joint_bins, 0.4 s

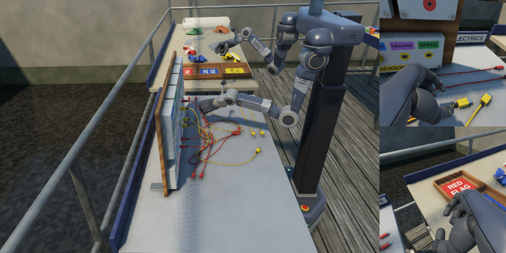R joints 88 37 -44 108 45 -80 40, 457 -466 244, 49 38 -79, 64 -76 3, 14, tips 17 27 106, 17 68 108, 6 43 74, -10 41 66, -21 39 60. L joints -4 15 -15 84 23 -46 31, 549 -25 62, 8 -66 -75, -100 -8 -3, 16, tips 15 -25 125, 15 -68 125, 6 -44 75, -10 -40 66, -21 -39 60. Torso joints 613. Base. Camera 562 1380 809, 5 -85 -53, -100 -4 -3

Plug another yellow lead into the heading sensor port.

128 128 128 128 128 128 128 35 128 128 128 128 128 128 128 128 128 128 128 128 128 128 128 125 128 127 121 127 136 129 44 128 128 128 128 128 128 128 128 128 128 128 128 128 128 128 128 128 128 128
